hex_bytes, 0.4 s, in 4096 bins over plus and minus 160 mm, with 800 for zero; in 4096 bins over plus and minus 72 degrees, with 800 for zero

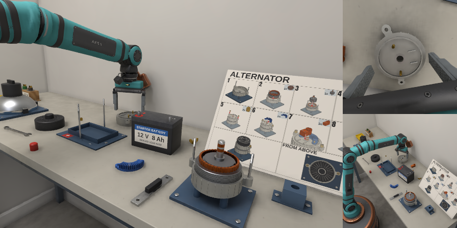R -169 253 899, 0 100 0, -99 0 11, 108. Base. Camera 318, 2 29 96, 100 -5 0

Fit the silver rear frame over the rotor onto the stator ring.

7FE7F88FD80080080003D800800800
